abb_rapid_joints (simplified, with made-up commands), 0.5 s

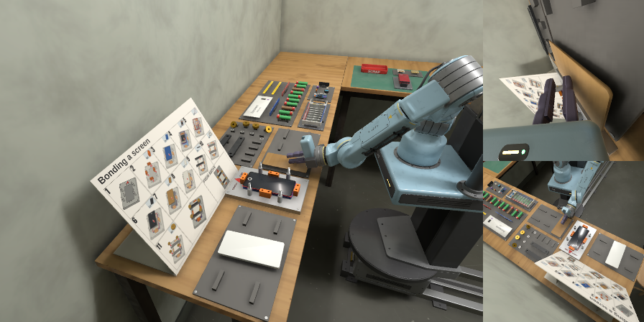R joints -71 49 -45 127 -148 42 96, 556 204 27, 91 -18 -36, -35 8 -93, 13. Torso joints 426. Base. Camera 582 1012 619, 15 -79 -60, -99 -17 -3
MoveAbsJ [-70.8,49.4,-44.5,127.2,-148.0,42.5,95.8], v10, fine, tool0;
g_MoveTo 13.0;
Set_torso [426.4];
Set_base [0.0,0.0,0.0];

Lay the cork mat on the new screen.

MoveAbsJ [-72.3,49.0,-44.2,128.7,-146.7,43.0,95.1], v20, fine, tool0;
Set_base [0.1,0.0,0.0];
